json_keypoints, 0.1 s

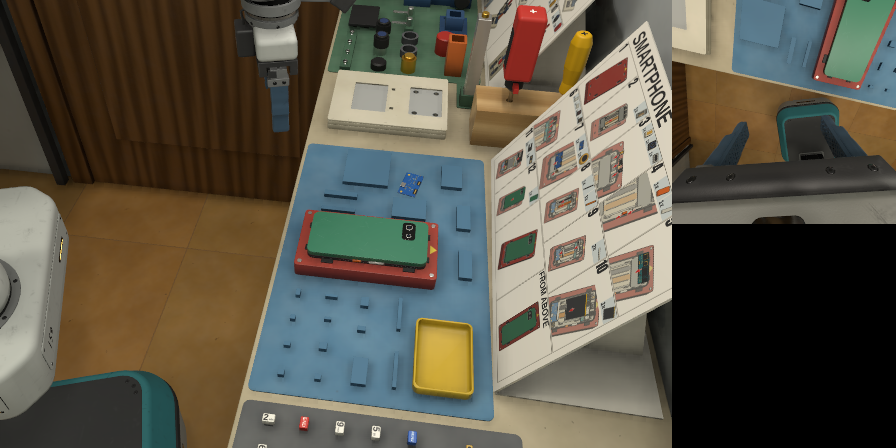R 503 131 170, 0 0 -100, -3 -100 0, 88. Base. Camera 428 -581 681, 15 67 -72, 98 -20 2
{"arm": {"points": [503.5, 130.9, 290.2, 504.6, 185.0, 170.3, 501.7, 77.4, 170.1]}, "base": [0.0, 0.0, 0.000]}

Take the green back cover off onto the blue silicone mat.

{"arm": {"points": [530.5, 87.4, 278.3, 534.3, 139.8, 158.4, 526.1, 35.6, 158.2]}, "base": [0.1, 0.0, 0.000]}
